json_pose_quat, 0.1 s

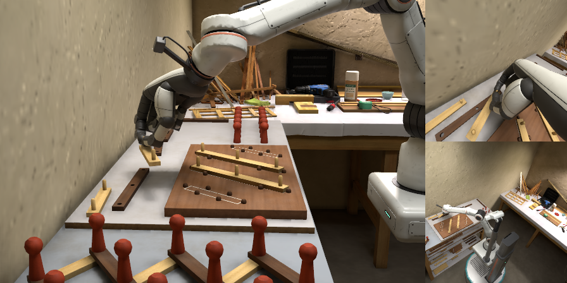R 746 232 88, 34 18 -92, 51 -86 2, 0, tips 24 54 154, 26 78 156, 9 63 90, -14 59 80, -31 59 73. Base. Camera 543 1243 363, 5 -97 -25, -100 -5 -1
{"arm": {"position": [0.746, 0.232, 0.088], "rotation": [0.041, -0.945, -0.261, -0.191], "gripper": 0.000, "thumb": [0.024, 0.054, 0.154], "index": [0.026, 0.078, 0.156], "middle": [0.009, 0.063, 0.090], "ring": [-0.014, 0.059, 0.080], "little": [-0.031, 0.059, 0.073]}, "base": [0.000, 0.000, 0.000]}

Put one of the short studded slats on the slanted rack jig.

{"arm": {"position": [0.718, 0.257, 0.095], "rotation": [0.056, -0.922, -0.335, -0.186], "thumb": [0.025, 0.060, 0.152], "index": [0.027, 0.073, 0.154], "ring": [-0.014, 0.060, 0.080], "little": [-0.031, 0.059, 0.072]}}
